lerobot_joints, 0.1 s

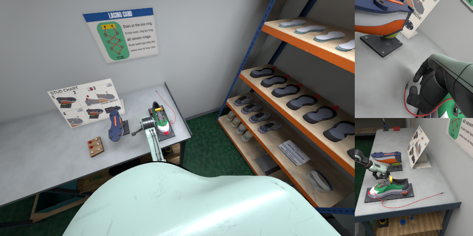R joints 9 7 106 5 -77 -7, 613 -52 38, 0 0 -100, 100 -3 0, 3, tips 22 40 129, 24 73 130, 8 52 89, -13 48 80. Torso joints 712. Base. Camera 94 -35 822, 51 -28 -81, -48 -88 0
{"j1.pos": 9.4, "j2.pos": 7.1, "j3.pos": 106.3, "j4.pos": 4.7, "j5.pos": -76.8, "j6.pos": -7.2, "grip.pos": 3, "thumb_x.pos": 22.1, "thumb_y.pos": 40.2, "thumb_z.pos": 128.6, "index_x.pos": 23.9, "index_y.pos": 72.7, "index_z.pos": 130.4, "middle_x.pos": 8.2, "middle_y.pos": 52.0, "middle_z.pos": 89.1, "ring_x.pos": -13.2, "ring_y.pos": 48.3, "ring_z.pos": 79.7, "t1.pos": 711.6, "forward.pos": 0.0, "left.pos": 0.0, "turn_left.pos": 0.0}

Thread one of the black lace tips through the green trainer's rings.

{"j1.pos": 12.6, "j2.pos": 9.3, "j3.pos": 103.4, "j4.pos": 14.3, "j5.pos": -78.6, "j6.pos": -22.4, "grip.pos": 3, "thumb_x.pos": 22.1, "thumb_y.pos": 39.5, "thumb_z.pos": 129.3, "index_x.pos": 23.9, "index_y.pos": 72.5, "index_z.pos": 130.3, "middle_x.pos": 8.2, "middle_y.pos": 52.0, "middle_z.pos": 89.2, "ring_x.pos": -13.2, "ring_y.pos": 48.5, "ring_z.pos": 79.0, "t1.pos": 711.6, "forward.pos": 0.1, "left.pos": 0.0, "turn_left.pos": 0.0}
